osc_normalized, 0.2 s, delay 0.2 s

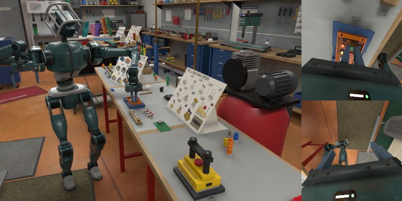R 358 -333 232, 0 0 -100, 0 -100 0, 110. L 525 285 37, 0 0 -100, -25 -97 0, 13. Base. Camera 1858 -481 622, -77 52 -36, 56 83 -1

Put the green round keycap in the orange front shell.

[0.000, 0.000, 0.000, 0.000, 0.000, 0.000, -1.00, -0.001, -0.001, -0.003, 0.000, 0.000, 0.000, 0.49, 0.000, 0.000, 0.000]
